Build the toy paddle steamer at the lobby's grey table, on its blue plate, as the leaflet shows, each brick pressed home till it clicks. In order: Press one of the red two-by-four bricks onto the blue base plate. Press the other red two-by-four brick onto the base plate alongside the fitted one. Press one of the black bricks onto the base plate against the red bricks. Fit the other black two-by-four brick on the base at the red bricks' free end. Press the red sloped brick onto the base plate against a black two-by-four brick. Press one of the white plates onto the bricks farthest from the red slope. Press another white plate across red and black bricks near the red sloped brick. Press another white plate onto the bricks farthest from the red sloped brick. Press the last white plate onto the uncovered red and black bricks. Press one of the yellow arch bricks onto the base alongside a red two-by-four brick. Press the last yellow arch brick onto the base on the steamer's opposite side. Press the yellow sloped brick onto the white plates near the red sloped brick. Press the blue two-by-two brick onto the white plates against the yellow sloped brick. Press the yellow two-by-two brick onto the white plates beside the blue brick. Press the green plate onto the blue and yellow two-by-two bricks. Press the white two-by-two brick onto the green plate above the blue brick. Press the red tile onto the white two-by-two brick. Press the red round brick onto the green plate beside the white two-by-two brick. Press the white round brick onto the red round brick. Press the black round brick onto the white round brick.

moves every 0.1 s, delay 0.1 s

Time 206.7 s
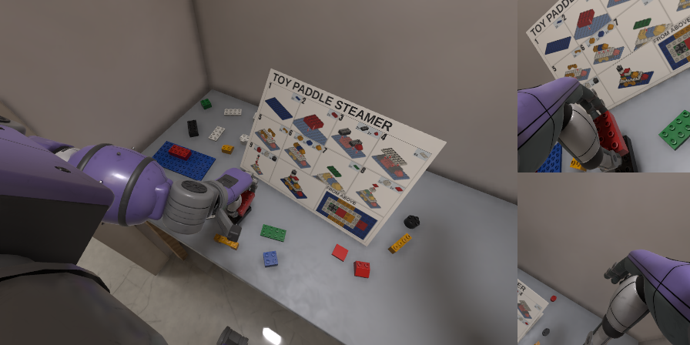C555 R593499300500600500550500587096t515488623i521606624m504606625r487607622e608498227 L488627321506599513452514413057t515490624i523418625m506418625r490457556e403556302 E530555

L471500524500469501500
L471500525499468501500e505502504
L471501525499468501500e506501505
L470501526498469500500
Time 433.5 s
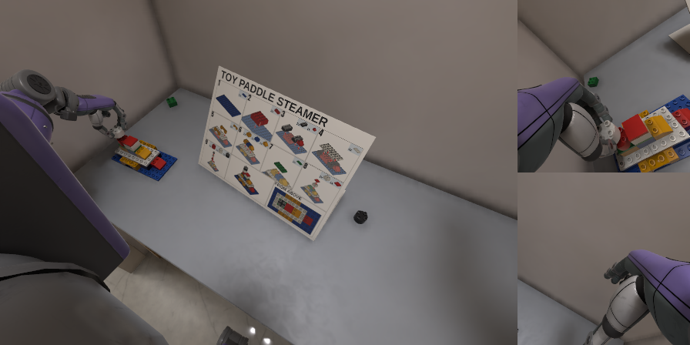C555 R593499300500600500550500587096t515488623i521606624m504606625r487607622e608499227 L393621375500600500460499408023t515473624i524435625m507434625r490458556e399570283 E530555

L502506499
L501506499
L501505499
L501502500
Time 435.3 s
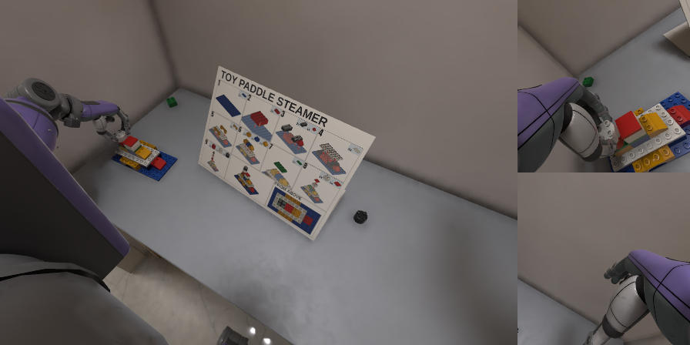C555 R593499300500600500550500587096t515488623i521606624m504606625r487607622e608499227 L394625375501600500458500409025t515474624i524434626m506434625r490457556e401571284 E530555

L500500500t500501500i500498500m500498500
Lt500502500i500497500m500497500
Lt500508500i500492500m500491500r500502504
L500498500t500510500i499489500m500489500r500503506
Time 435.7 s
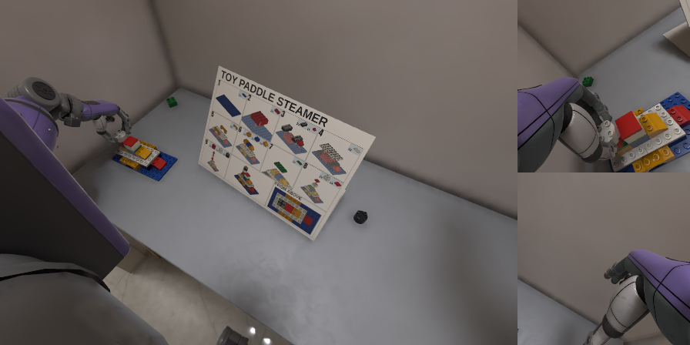C555 R593499300500600500550500587096t515488623i521606624m504606625r487607622e608499227 L395625375501600499458500409029t515476624i524432626m507432625r490457556e401571284 E530555

L500489500t500508500i499492500m500492500r500503507
L502478501t500503500r500501506
L511468503500501501500r500500504
L523465505500503501500
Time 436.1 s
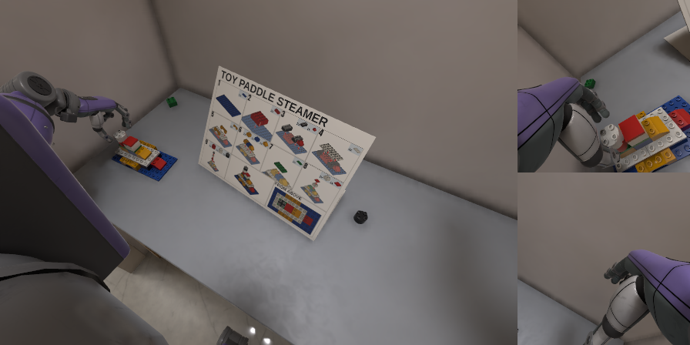C555 R593499300500600500550500587096t515488623i521606624m504606625r487607622e608499227 L395620375501600500458500409049t515485624i524422626m507421625r490460563e399570283 E530555

L541473504501504501500r500500501
L556486500501504501500r500500501
L563496492501504501500
L563499486501504500500
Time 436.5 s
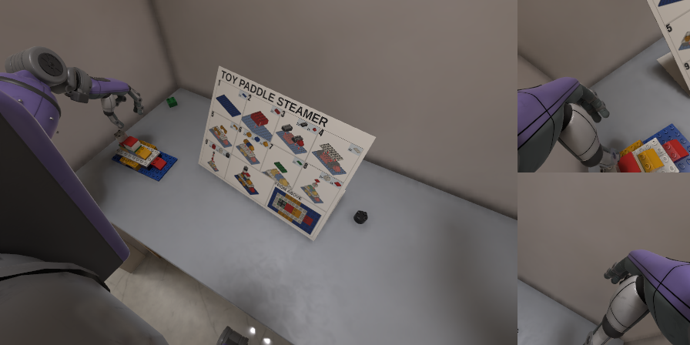C555 R593499300500600500550500587096t515488623i521606624m504606625r487607622e608499227 L408610376499600500454500411049t515485624i523421626m507421625r490460565e399570283 E530555

L560500479501504500500
L559499476501504501500
L559498472501504501500e511516491
L558497470501504500500e513516492
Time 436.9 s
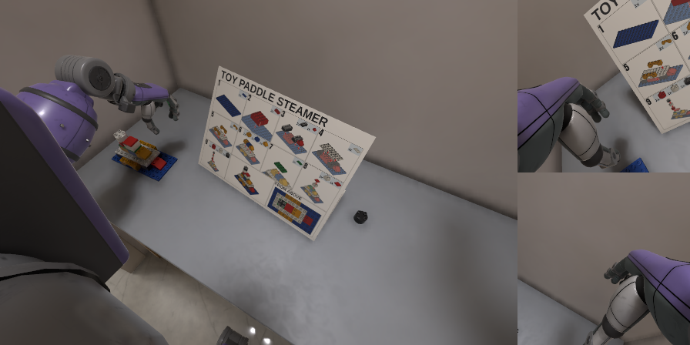C555 R593499300500600500550500587096t515488623i521606624m504606625r487607622e608499227 L438609368497600503448501414049t515485624i523421626m507421625r490460566e402575279 E530555

L555496469501503500500e513514493
L554495467501503500500e514513495
L553495465e517515497
L553495464500501501500e521516500
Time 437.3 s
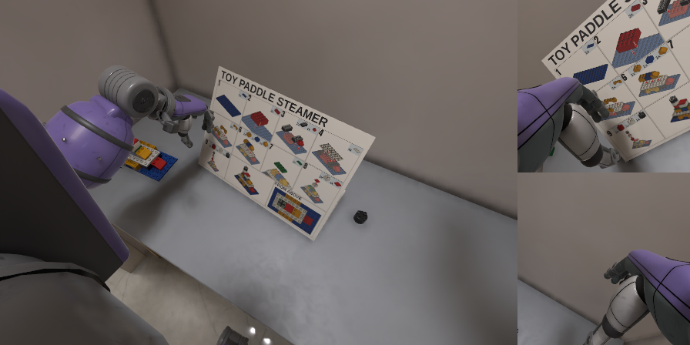C555 R593499300500600500550500587096t515488623i521606624m504606625r487607622e608499227 L462607354496600505444502417049t515485624i523421626m507421625r490460566e408582276 E530555

L551494464e525516502
L551494463500500500500
L551494463500499500500
L552494462500498499500
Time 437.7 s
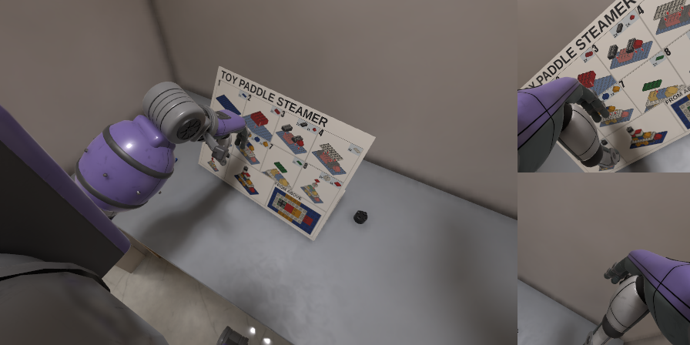C555 R593499300500600500550500587096t515488623i521606624m504606625r487607622e608499227 L482605340495600505444502417049t515485624i523421626m507421625r490460566e419589276 E530555

L552495462499497499500
L552496462499496499500
L552496464499495500500
L552498465499494500500
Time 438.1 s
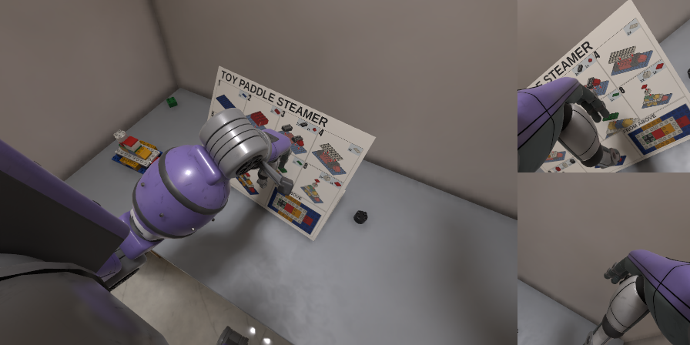C555 R593499300500600500550500587096t515488623i521606624m504606625r487607622e608499227 L507602322496600505448502415049t515485624i523421626m507421625r490460566e438596276 E530555

L555501466499494499500
L556505469499494498500
L557511475499493498500
L556517482499493499500e541494495
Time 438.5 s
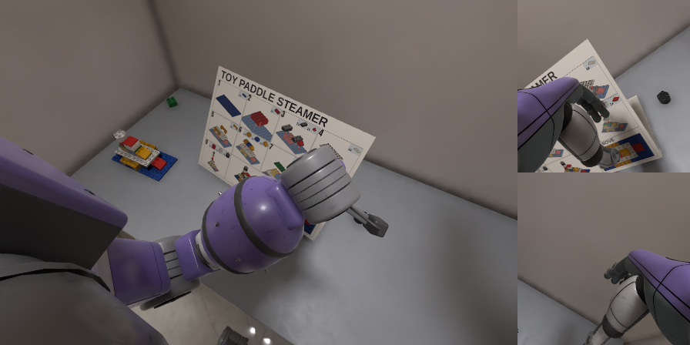C555 R593499300500600500550500587096t515488623i521606624m504606625r487607622e608499227 L531602307497600503456502410049t515485624i523421626m507421625r490460566e462599271 E530555

L555526492499493499500e531489515
L551535504499493498500e523485529
L542542517498494498500e517483534
L533545525498494498500e514481535
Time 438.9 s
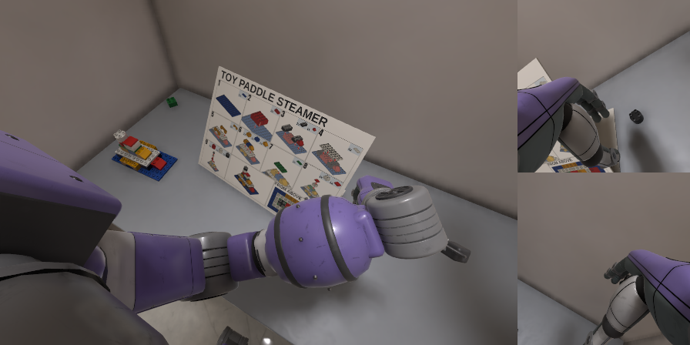C555 R593499300500600500550500587096t515488623i521606624m504606625r487607622e608499227 L555613303497600502466501406049t515485624i523421626m507421625r490460566e478594276 E530555

L522542529499494497500e511483526
L514535528499495498500e508487517
L508526522499497498500e506490513
L504518516e503494509
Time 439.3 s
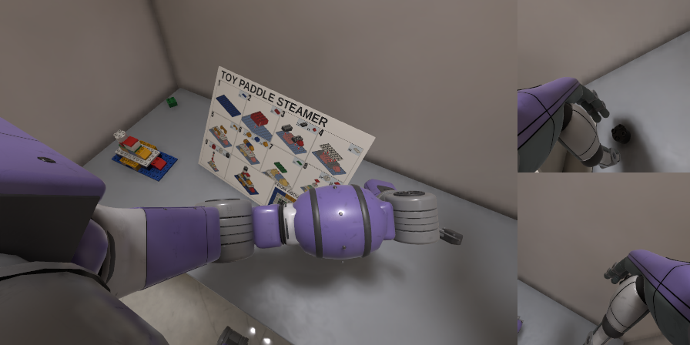C555 R593499300500600500550500587096t515488623i521606624m504606625r487607622e608499227 L566630314499600501475501403049t515485624i523421626m507421625r490460566e484587286 E530555

L501509509499499499500
hold
hold
hold
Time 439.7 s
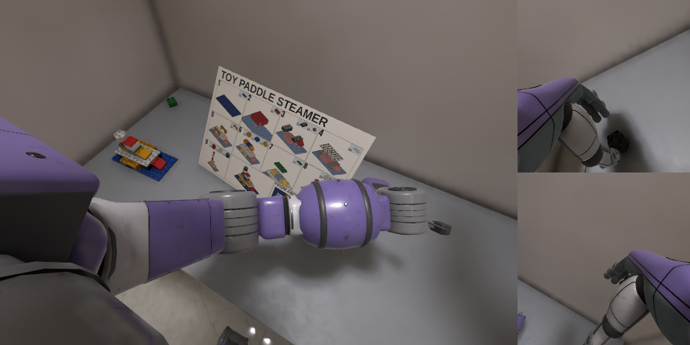C555 R593499300500600500550500587096t515488623i521606624m504606625r487607622e608499227 L568635318500600500476500403049t515485624i523421626m507421625r490460566e486585289 E530555

L499513500t500497500i500503500m500503500e498501501
L498525499t500495500i500506500m500505500e499499503
L498523500t500495500e499499502
L499513501t500495500i500506500m500505500e500499500
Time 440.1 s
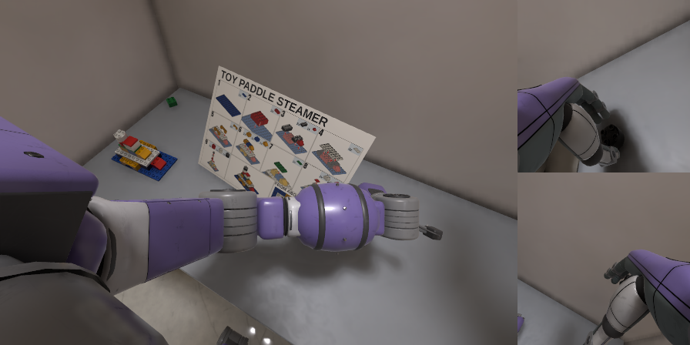C555 R593499300500600500550500587096t515488623i521606624m504606625r487607622e608499227 L567642318500600500476500403042t515482625i523425626m507424625r490460566e485585289 E530555

L499506499t500496500i500506500m500505500
L500501499t500496500i500506500m500505500
Lt500496500i500506500m500505500
Lt500495500i500506500m500505500
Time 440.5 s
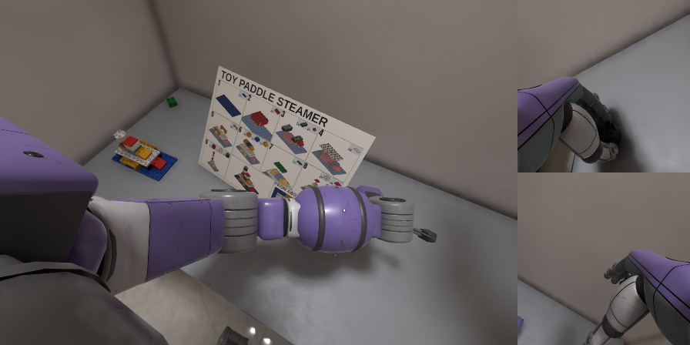C555 R593499300500600500550500587096t515488623i521606624m504606625r487607622e608499227 L567644318500600500476500403031t515477625i523433626m507430625r490460566e485585289 E530555

Lt500500499i500502500m500505500
Lm500505500
Lm500505500
Lt501485497i499509498m499504498r500500499
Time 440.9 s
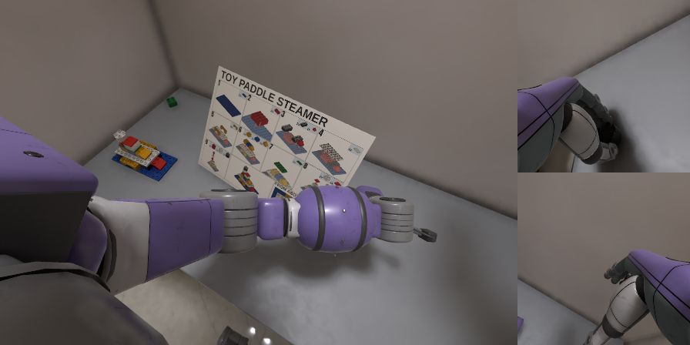C555 R593499300500600500550500587096t515488623i521606624m504606625r487607622e608499227 L567644318500600500476500403028t515478624i524435626m507436626r490460566e485585289 E530555

Lt502474494i498514496m499508496r500500497
Li499512496
Lt503474492i498514495m500510495r500500497
Li498515495r500500497
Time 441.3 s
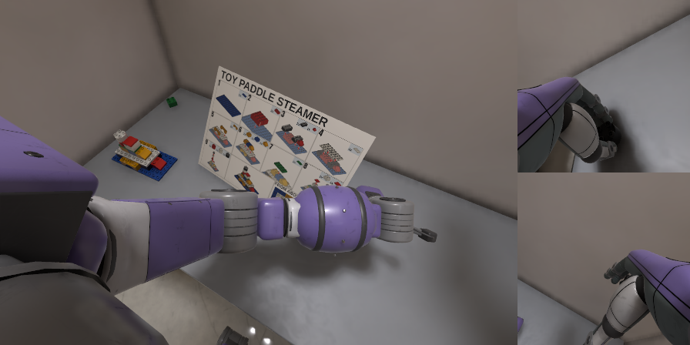C555 R593499300500600500550500587096t515488623i521606624m504606625r487607622e608499227 L567644318500600500476500403024t514475624i524436626m506436625r490460563e485585289 E530555

L500499500t503473491m500511495
L500490500501500500500r500500497
L499478498501499499500i497516494r500499497
L498466490502497498500t504472490m499512495
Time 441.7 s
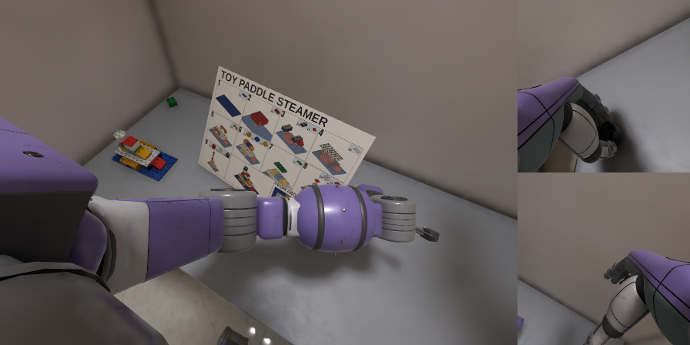C555 R593499300500600500550500587096t515488623i521606624m504606625r487607622e608499227 L567642318500600501476501403024t514475624i525436626m507436625r490460560e485585289 E530555

L494460482504495497500t504470489i497517494m499513495r500499498
L487455474505494497500t505466487i497519493m499514494r500499498e492504499
L479453470506492497500e491505499
L467458474506491496500m499515493r500499499
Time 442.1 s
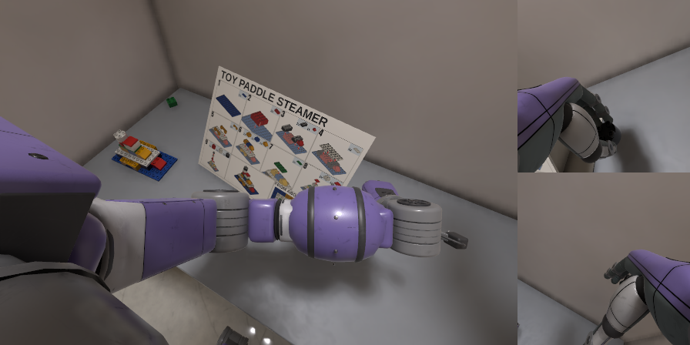C555 R593499300500600500550500587096t515488623i521606624m504606625r487607622e608499227 L563623309505600507484508402023t514474624i525436626m507436625r490458557e482586290 E530555

L455464480507491496500r500499499
L447472491507491497500e466518485
L442481501507490497500e459525469
L440489510507489497500e454520471
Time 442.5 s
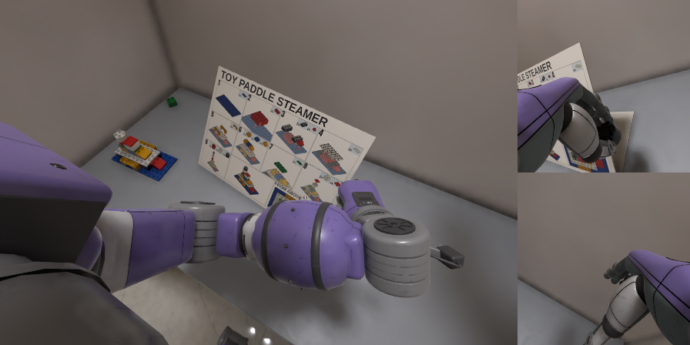C555 R593499300500600500550500587096t515488623i521606624m504606625r487607622e608499227 L543608303510598518498518402023t514474624i525436626m507436625r490457556e471591287 E530555

L440494517507488498500e452514474
L441497522507488499500e454511467
L442500524506488499500t506466486i495520492e457509460
L444501526506488500500e463505457
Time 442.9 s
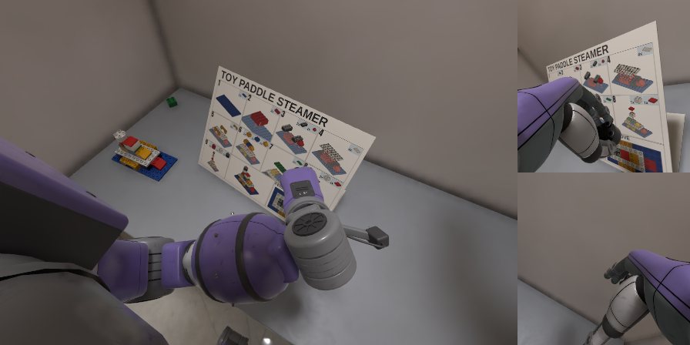C555 R593499300500600500550500587096t515488623i521606624m504606625r487607622e608499227 L518605311510595528516527405023t514474624i525436626m507436625r490457556e451599273 E530555

L444502528505487500500e470502459
L443503529504487500500e471498474
L444504530502487501500e470494492
L445503532501486501500e472491502
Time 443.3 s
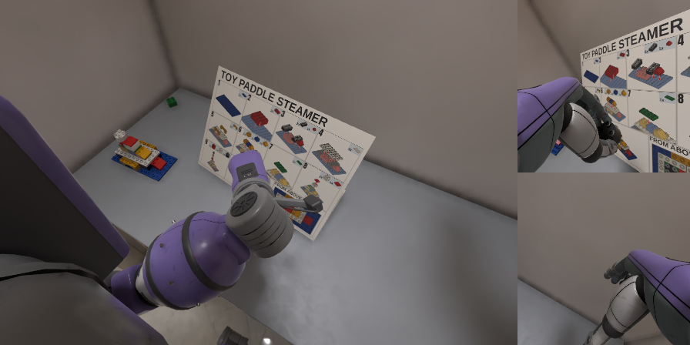C555 R593499300500600500550500587096t515488623i521606624m504606625r487607622e608499227 L493606324505594535533531411023t516474624i523435626m506436625r490457556e436599258 E530555

L447503532500486500500e477491505
L445504532498485501500e480492507
L446504531496485500500e484493509
L447503532495486500500e487493511
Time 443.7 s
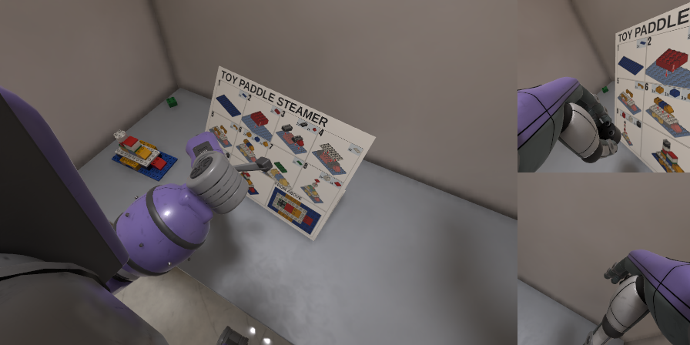C555 R593500300500600500550500587096t515488623i521606624m504606625r487607622e608499227 L470608338498594533551530419023t516474624i523435626m506436625r490457556e425596260 E530555

L446503532495486500500t503466487i498521492m499514494e490494513
L446502532494486499500e491494516
L446503532493486498500e492493518
L445502532493486498500e493491521
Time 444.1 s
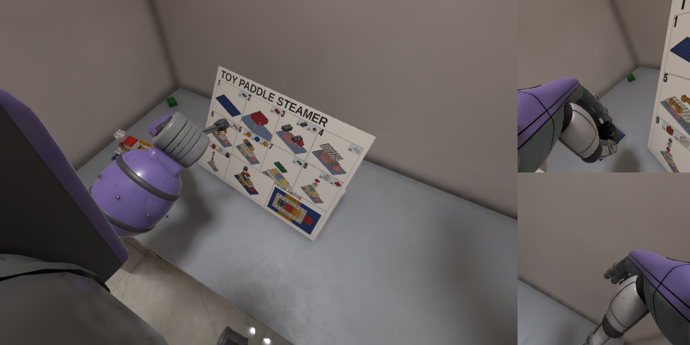C555 R593499300500600500550500587096t515488623i521606624m504606625r487607622e608499227 L446609351494597523567521429023t515474624i523435626m505436625r490457556e420593266 E530555

L444502531493487498500e493490523
L444502530493488497500e493489524
L443501530493488497500e493487525
L442501528494489497500e492484526
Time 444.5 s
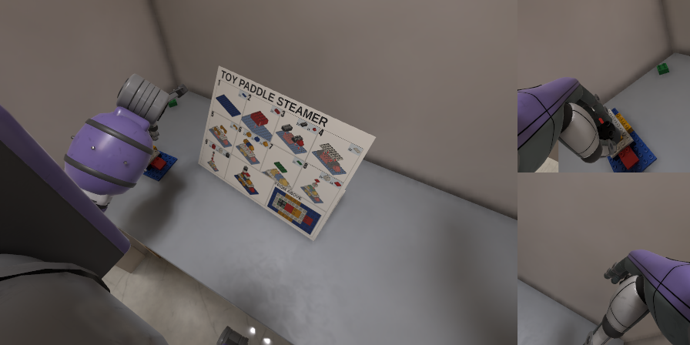C555 R593499300500600500550500587096t515488623i521606624m504606625r487607622e608499227 L422610364495599511581511442023t515474624i523435626m505436625r490457556e417589275 E530555

L444503525495491497500e492483524
L449507521495492497500e493484521
L459510515496494498500e495487517
L475514508498496499500e498494509
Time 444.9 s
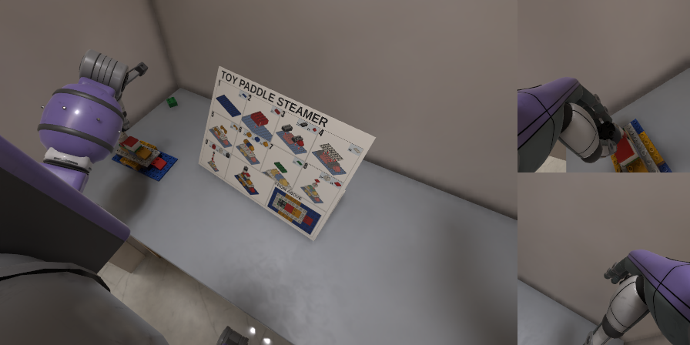C555 R593500300500600500550500587096t515488623i521606624m504606625r487607622e608499227 L399613374500600502588501453023t515474624i523435626m505436625r490457556e414582286 E530555

L489515504499498500500
L496510501
hold
hold
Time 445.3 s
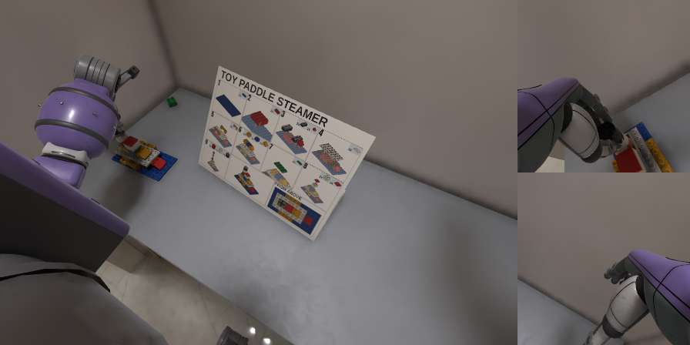C555 R593499300500600500550500587096t515488623i521606624m504606625r487607622e608499227 L394617375500600500589500455023t515474624i523435626m505436625r490457556e414580289 E530555

L501500500
L501501500501500500500
L501503499502500499500
L500504498503501499500t503467487i497521492
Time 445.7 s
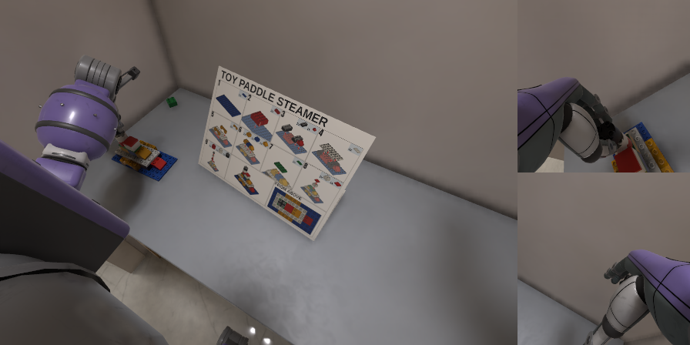C555 R593499300500600500550500587096t515488623i521606624m504606625r487607622e608499227 L394617375500600501589500455023t515474624i523435626m505436625r490457556e414580288 E530555

L500504499
L500503500501500500500
L501502500
L501503500
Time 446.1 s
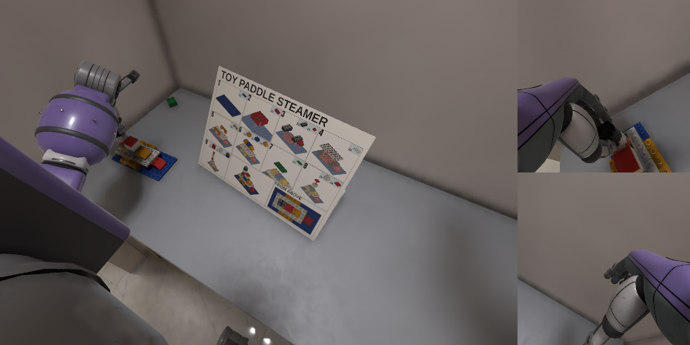C555 R593499300500600500550500587096t515488623i521606624m504606625r487607622e608499227 L394619375501600504589501455023t514474624i523436626m505436625r490457556e414581286 E530555

L500504500
L499505500
L499508499
L499510499499500500500
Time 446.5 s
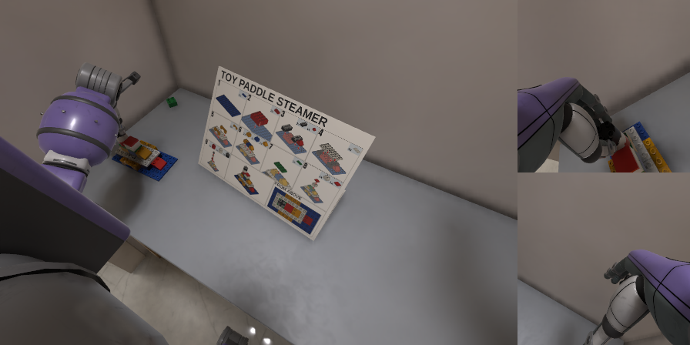C555 R593499300500600500550500587096t515488623i521606624m504606625r487607622e608499227 L394620375501600504589501455023t514474624i523436626m505436625r490457556e414582287 E530555

L500510499
hold
hold
L500504500t501482495i499511497m501507498
L501500500t500500501i500501500m500501500
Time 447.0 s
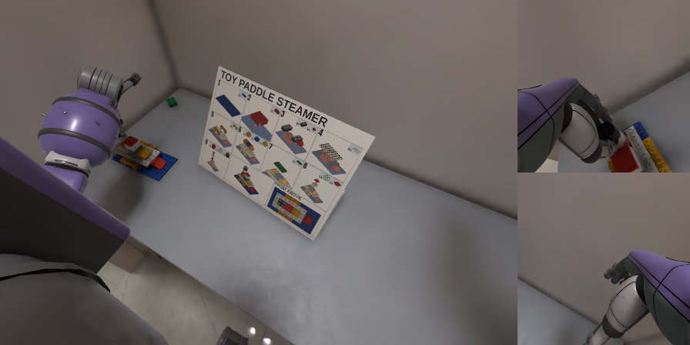C555 R593500300500600500550500587096t515488623i521606624m504606625r487607622e608499227 L394621375501600504589501455023t514474624i523436626m505436624r490457556e414582287 E530555

L501500501t500501500i500499500m500499500
Lt500501500i499498500m499499500
L500500500t500501499i500498500m500498500
Lt500501500i500497500m500497500
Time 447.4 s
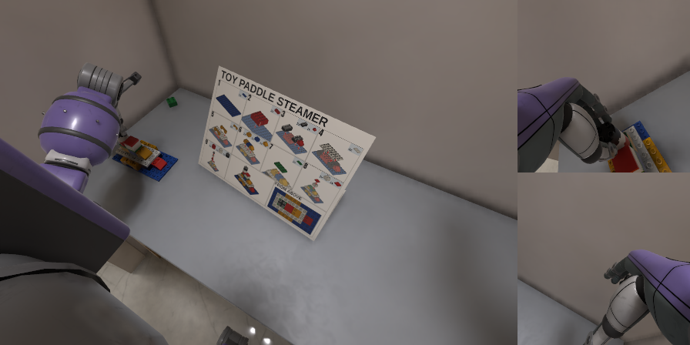C555 R593499300500600500550500587096t515488623i521606624m504606625r487607622e608499227 L395620375501600503589500455028t514477624i523434626m505435625r490457556e415582287 E530555

L500500500t501506500i500492500m500490500r500502504
L500498500t501510500i500487499m501486500r500501505
L500489500t501513500i500484500m501483501r500501506
L502478499m501489500r500501506
